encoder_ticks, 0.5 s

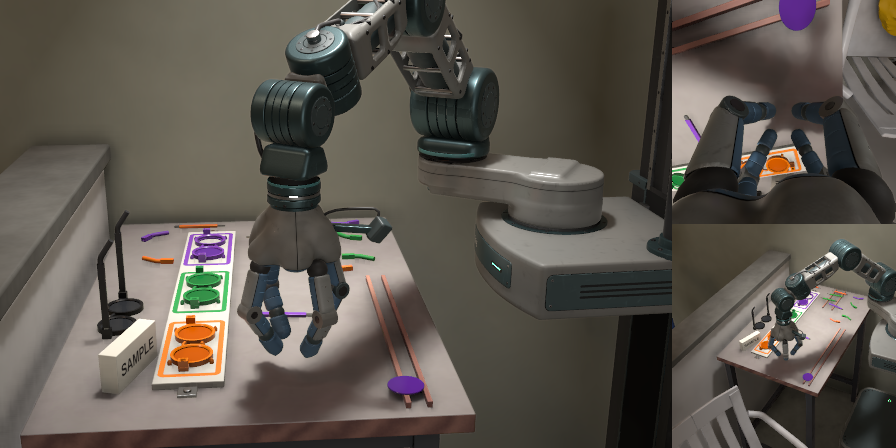R joints 35 -89 43 76 1 61 24, 477 288 57, 1 0 -100, 87 48 1, 37, tips 0 -28 158, 27 0 158, 0 28 158, -28 0 158. Torso joints 546. Base. Camera 540 1222 494, -11 -94 -31, -99 12 0
2441,1039,2535,2912,2059,2743,2324,37,0,-28,158,27,0,158,0,28,158,-28,0,158,546,0,0,2048

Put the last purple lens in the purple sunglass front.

2414,912,2480,2998,2045,2716,2502,37,0,-28,157,28,0,158,0,28,158,-28,0,158,546,0,0,2048
